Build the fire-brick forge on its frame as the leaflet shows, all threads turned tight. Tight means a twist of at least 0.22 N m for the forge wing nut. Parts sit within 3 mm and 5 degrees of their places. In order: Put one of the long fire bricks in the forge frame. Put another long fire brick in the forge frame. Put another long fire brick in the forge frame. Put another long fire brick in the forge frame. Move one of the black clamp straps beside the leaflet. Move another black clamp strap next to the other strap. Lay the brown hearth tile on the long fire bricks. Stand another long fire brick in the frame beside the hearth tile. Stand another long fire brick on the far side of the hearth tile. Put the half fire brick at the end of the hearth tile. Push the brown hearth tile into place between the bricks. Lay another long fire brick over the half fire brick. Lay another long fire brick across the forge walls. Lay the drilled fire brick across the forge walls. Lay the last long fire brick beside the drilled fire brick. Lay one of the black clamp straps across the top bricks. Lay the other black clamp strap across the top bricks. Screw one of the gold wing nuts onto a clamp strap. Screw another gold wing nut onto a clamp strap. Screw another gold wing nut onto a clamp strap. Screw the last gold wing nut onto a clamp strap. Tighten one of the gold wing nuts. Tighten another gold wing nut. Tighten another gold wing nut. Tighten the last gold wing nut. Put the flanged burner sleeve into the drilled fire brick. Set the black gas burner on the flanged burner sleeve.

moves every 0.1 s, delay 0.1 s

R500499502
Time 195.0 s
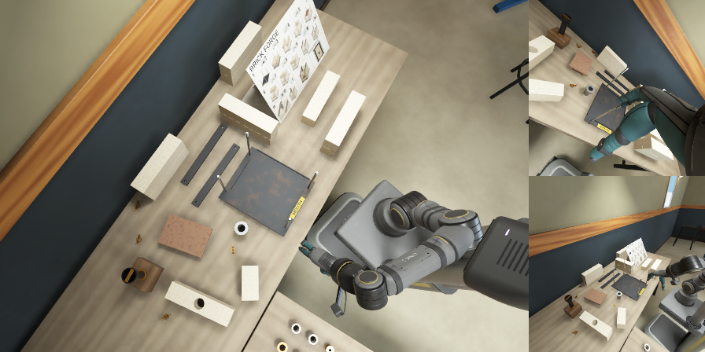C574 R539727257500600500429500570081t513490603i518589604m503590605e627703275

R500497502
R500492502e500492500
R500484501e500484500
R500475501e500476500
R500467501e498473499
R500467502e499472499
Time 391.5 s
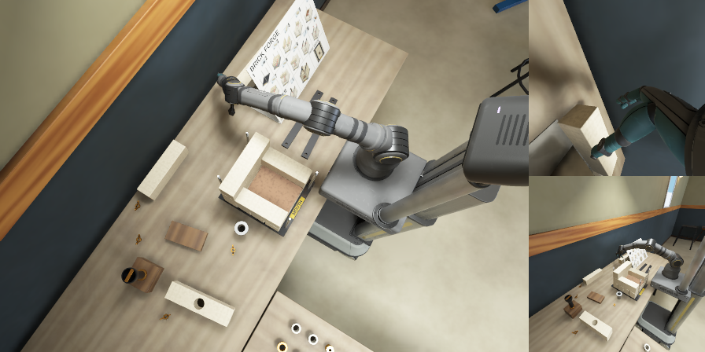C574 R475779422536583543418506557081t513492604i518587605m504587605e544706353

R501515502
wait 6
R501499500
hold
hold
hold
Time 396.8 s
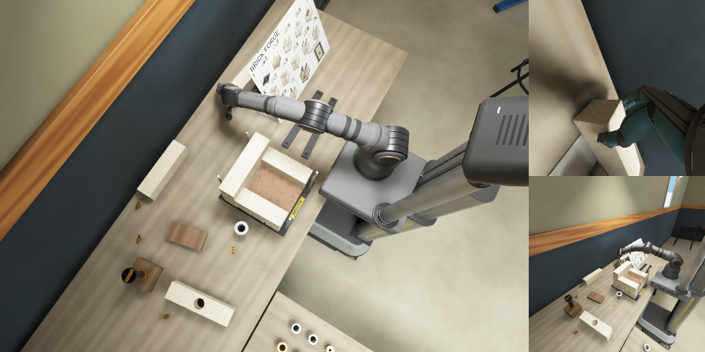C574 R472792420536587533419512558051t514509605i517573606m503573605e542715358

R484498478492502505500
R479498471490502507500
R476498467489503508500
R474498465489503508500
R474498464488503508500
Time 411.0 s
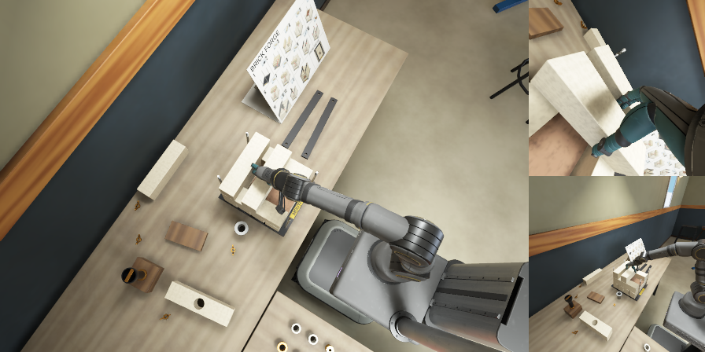C574 R507756324511597520414500552080t513493604i518586605m503586605e585675266

R500499500500500501500
R501497500500500507500
R502495501500500513500
R503494501500500518500
R503495502500499520500
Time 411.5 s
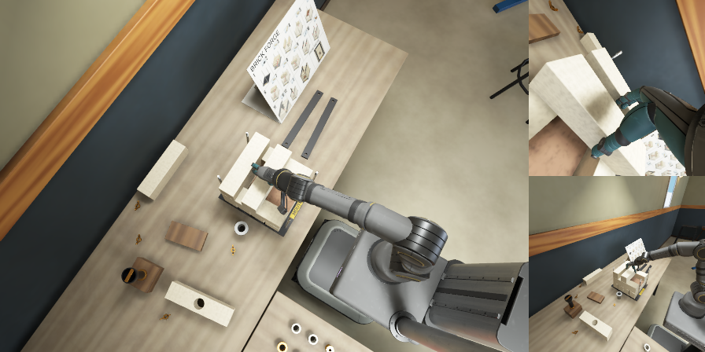C574 R507755324503598520415493552080t513493604i518586605m503586605e587674266

R500497503500498520500
R497498505500498520500
R493499507500498514500
R489500508
R487500509
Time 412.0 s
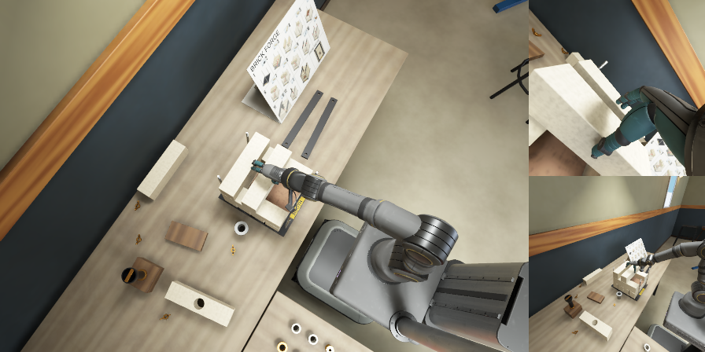C574 R505754325479596520418471550080t513493604i518586605m503586605e591673267

R486500509500500501500
R486500509t500503501
R488500507t500504501
R492500505
Rt501505502
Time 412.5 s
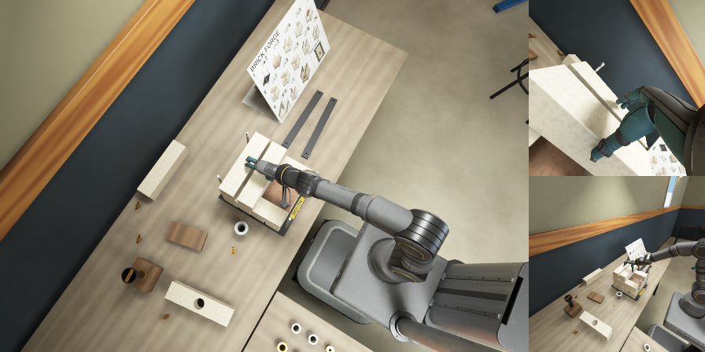C574 R501754328478595520418470550081t512490603i518586605m503586605e588675270

Rt501505501
Rt501505501
hold
Rt500504501
Rt500503501
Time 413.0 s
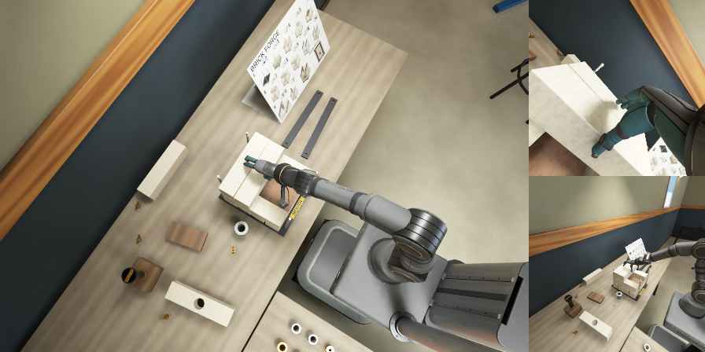C574 R500754329477595520418470550079t513494604i518586605m503586605e587675270

hold
R500499501498500498500t500497500i500504499m501504501
R501495500496500494500t500496499m501504500
R502490500494500491500t500495498m500503500
R503487500493500489500t500496499
R503483500494498489500
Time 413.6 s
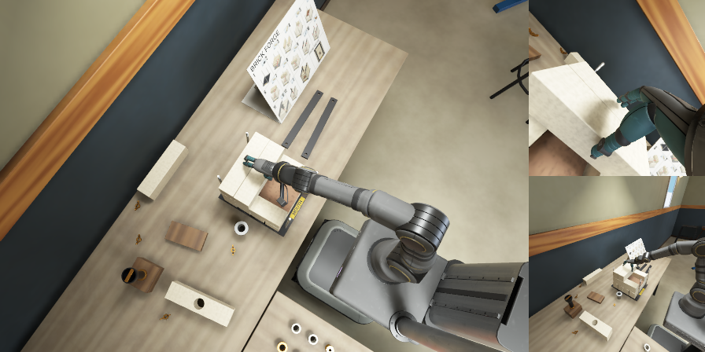C574 R500753328482597517417476551081t513492604i518589604m504589605e589675273

R501479499496493492500
R498478494499488495500
R494483487500482497500
R488491475501479498500
R482501463501477498500
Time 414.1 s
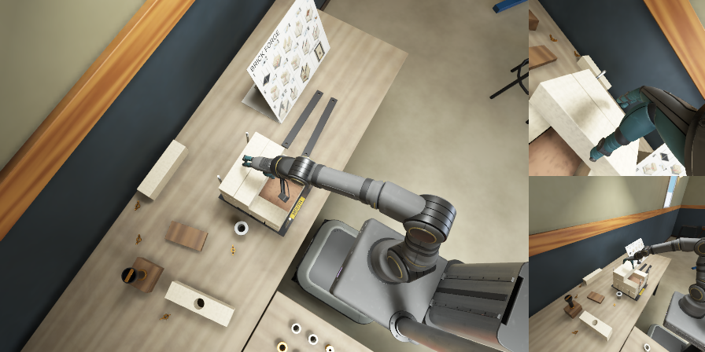C574 R500745326491599511409487540081t513490603i518589604m503589605e594675278

R477508453502476498500
R474513446502476498500
R472517442502476498500
R471518440502476498500
R471520439502476498500
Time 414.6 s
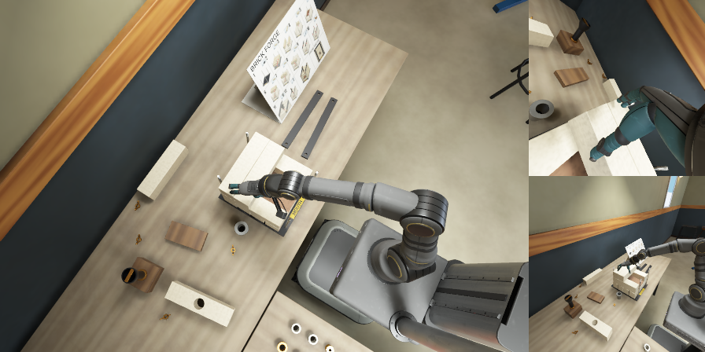C574 R490749307491599511401490508081t513490603i518589604m503589605e592677281

R471520438502476498500
R471521438502476499500
R471521438502477499500
R471521438502477499500
R471521438503477499500
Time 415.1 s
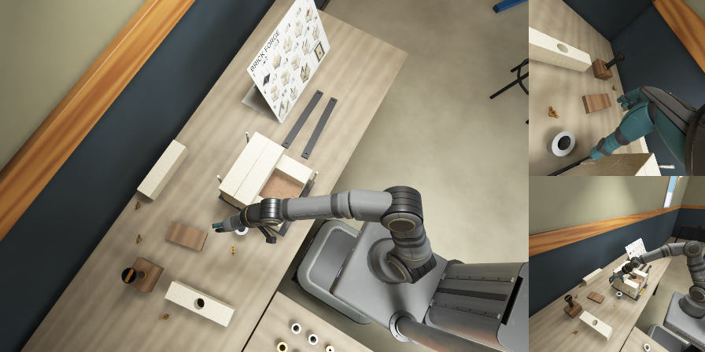C574 R478757282490599511403493476081t513490603i518589604m503589605e582682284

R472521439503477500500
R472522439503477500500
R472522439503477500500
R472522439503477500500
R472522439503477500500
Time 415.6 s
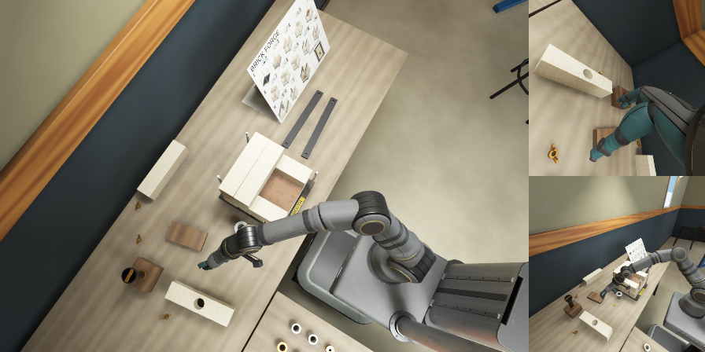C574 R468765260488599512414495449081t513490603i518589604m503589605e567692284

R472523440503477501500
R473523441502476501500
R473523442502476501500
R477523449502476501500
R481525458503477502500
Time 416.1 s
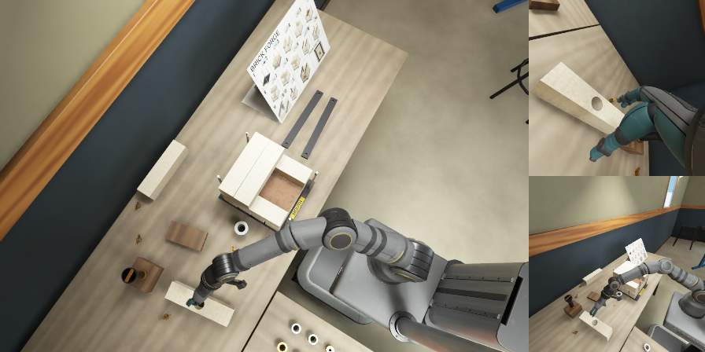C574 R455775234483598511438498422081t513490603i518589604m503589605e551709276

R487525472503479502500
R493525485502483502500
R498520495501488501500
R500513500
hold
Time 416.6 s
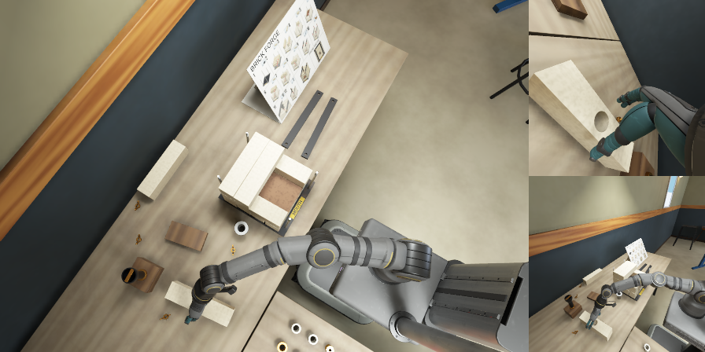C574 R450785224480597509459500409081t513490603i518589604m503589605e543726266

hold
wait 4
R500498501
hold
hold
hold
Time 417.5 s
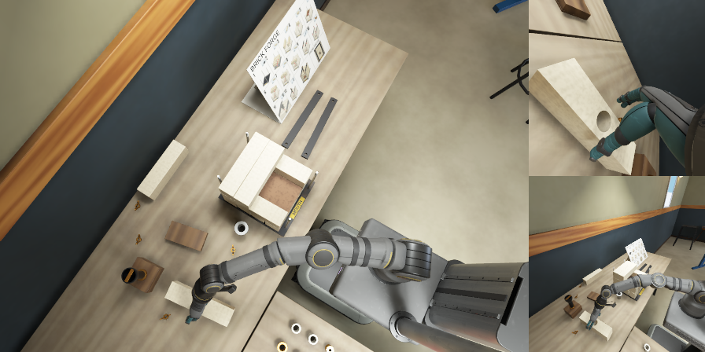C574 R450785224479597509460500408081t513490603i518589604m503589605e543728265

R501506501t500502501i500498501m500497500
R502513501t500508501i500492501m500492500
R502517501t499512501i500489501m500488500
R501516501t499511501i500489500m500488500
Rt500509500m500488500
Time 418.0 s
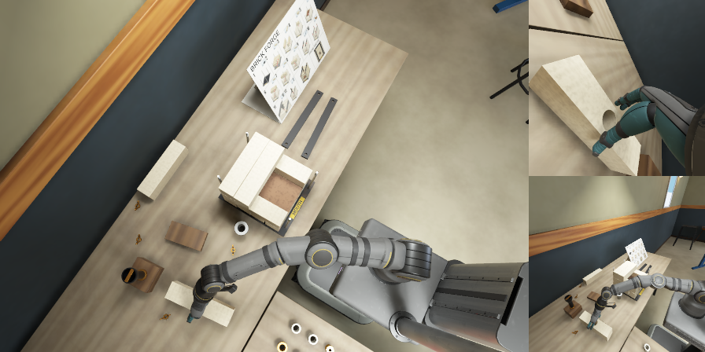C574 R450789224479597509460500408074t513495604i518581607m503582605e543729265

Rt500505499i500493499m500489500
Rt500503498i500496500m501500500
Rt500507499i500495500m500502500
Rt500503500i500497500m500498500
Rt501514499i500489499m500492499
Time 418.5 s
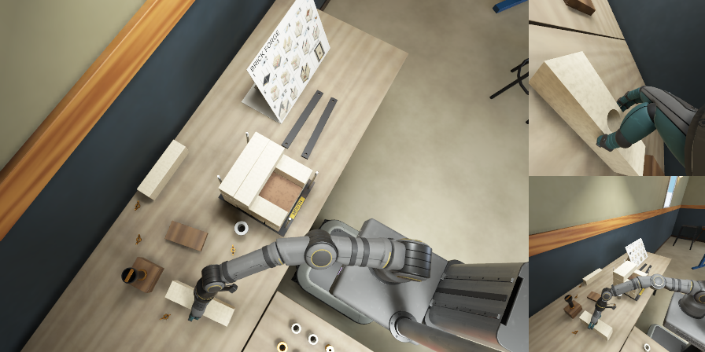C574 R450791224479597509460500408054t513506604i518573605m504574605e542731265

Rt501525497i500482498m500488498
Rt502530495i500480497
Rt502532494i499479497m500488498
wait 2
R501490501i500479497
R501480503500501500500
R505465511500505500500
R510456521500510500500
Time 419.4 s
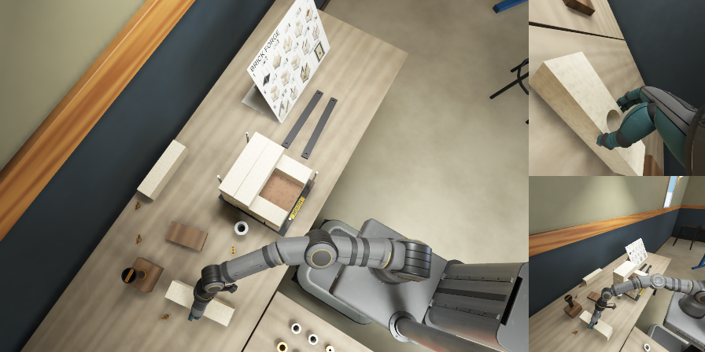C574 R450790224479597509460500408051t513507605i518570605m503571605e543729265

R517450533500516500500
R522450543500520500500e529441537
R525452548500523500500e535440532
R526455551500524500500
R526456551500524500500
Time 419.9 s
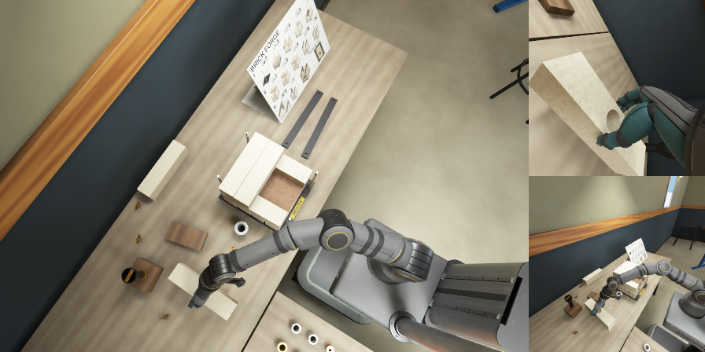C574 R456772237481597513442500418051t513507605i518570605m503571605e551709278

R525457551500524500500
R525457550500524500500
R524459549500523499500
R521464543500520500500
R517470535500516500500
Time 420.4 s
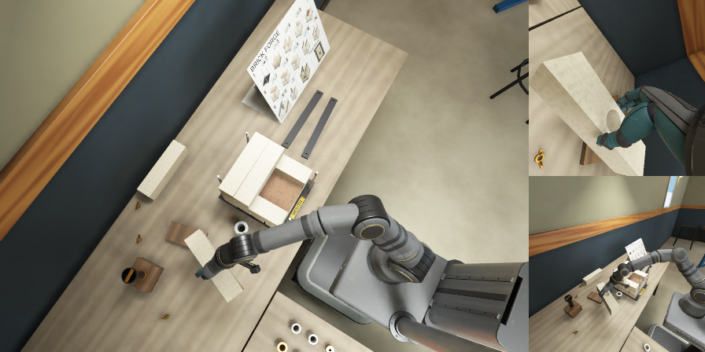C574 R466756256486597518419499442051t513507605i518570605m503571605e567690281

R511480522500510500500
hold
hold
hold
R501498501
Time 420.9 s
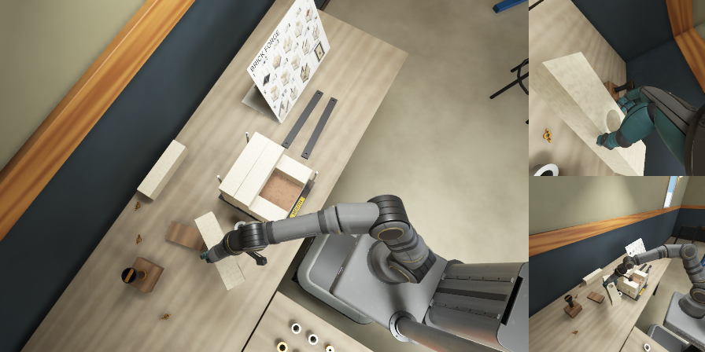C574 R471748265489597520411500454051t513507605i518570605m503571605e574684280

hold
B496500500
B483500500
B467499501
B456499501
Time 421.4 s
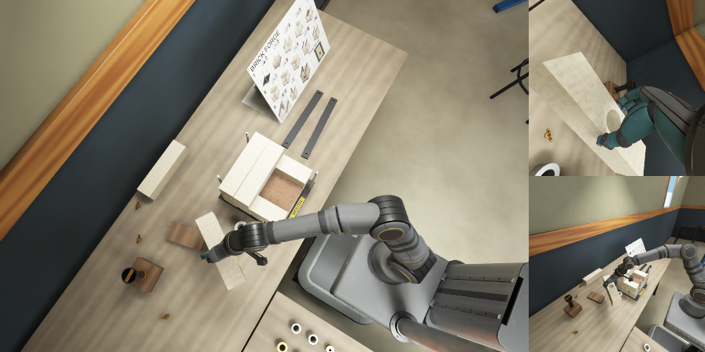C574 R471749265489597520411500454051t513507605i518570605m503571605e576684279

B454499501
B462500500
B478500500
hold
hold
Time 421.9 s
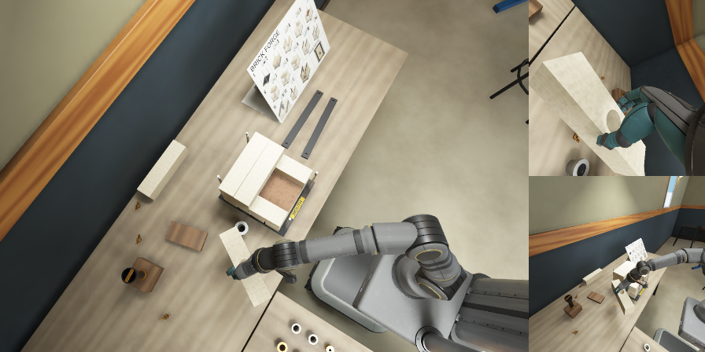C574 R490748254489597520411499454051t513507605i518570605m503571605e593684269

hold
hold
hold
hold
hold
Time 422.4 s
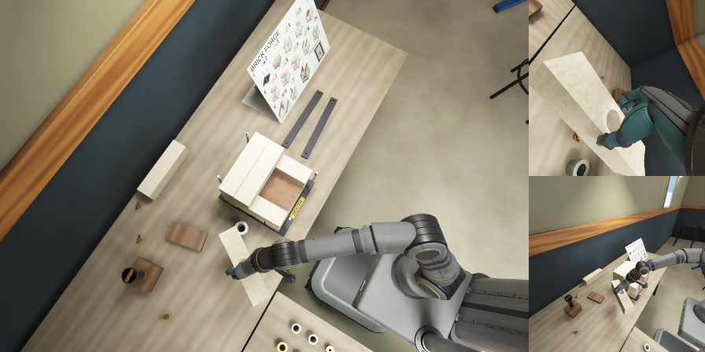C574 R490748254489597520411500454051t513507605i518570605m503571605e592684269

R503484505500505500500
R506471511500510500500
R511462523500516500500
R516463535500521500500
R521471546500523500500
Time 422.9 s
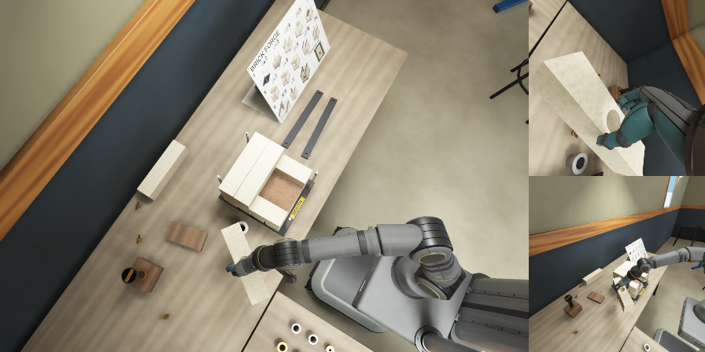C574 R491742257491597521408500461051t513507605i518570605m503571605e595682267

R524477553500524500500
R527484558500524500500
R528489562499525500500
R529494565499525499500
R530497566500525499500
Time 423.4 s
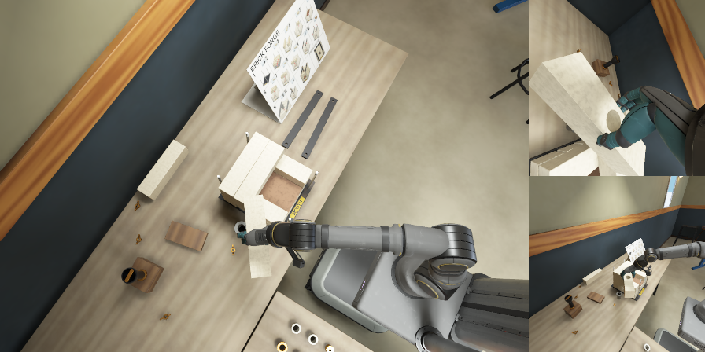C574 R500734277498597522400500493051t513507605i518570605m503571605e604676263

R530500565500524499500
R530502565500524500500
R529506563500524500500
R527512560500524500500
R522525549500523500500
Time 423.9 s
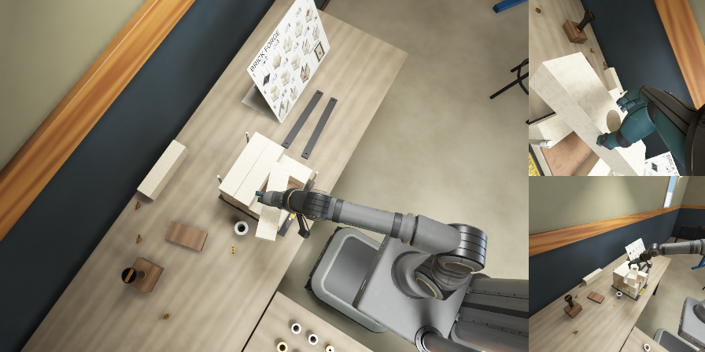C574 R511734300505598521403500523051t513507605i518570605m503571605e608675263

R516537536500520500500
R510542521500515500500
R505539510500510500500
R502526503
R500514500
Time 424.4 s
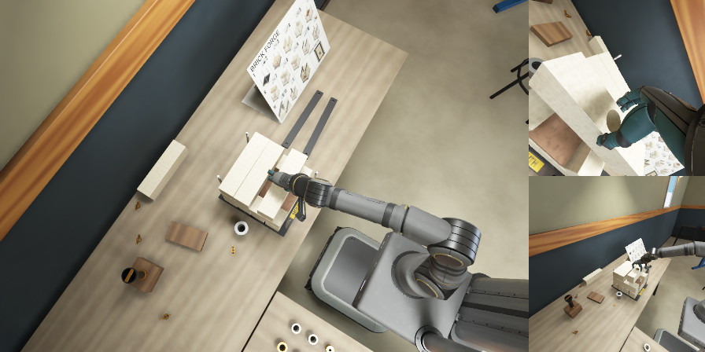C574 R519748317511598518413500550051t513507605i518570605m503571605e605677266

hold
hold
hold
R501498500
R501501500
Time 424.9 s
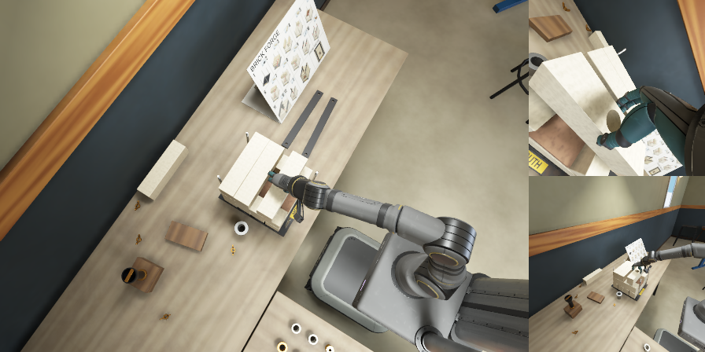C574 R519752317511598518414500552051t513507605i518570605m503571605e604677266

R501506500
R500509501501500499500
R500509501
R500506500
R500503500500500500500
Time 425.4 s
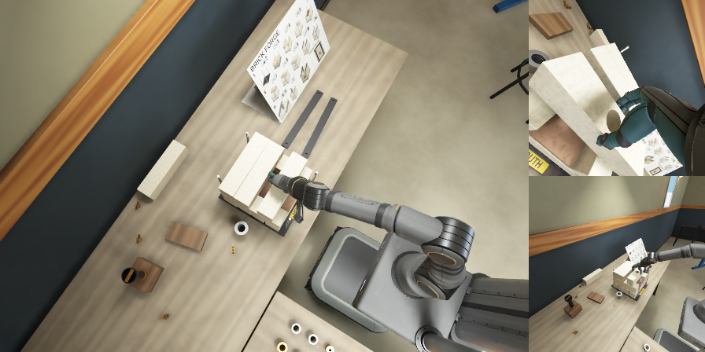C574 R519755317512598518414501552051t513507605i518570605m503571605e603678266

hold
hold
R500498500
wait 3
R500500501t501527495i499482497m501490498
Rt500512499i499492499m501496499
Rt500499500i500501500m500501500
hold
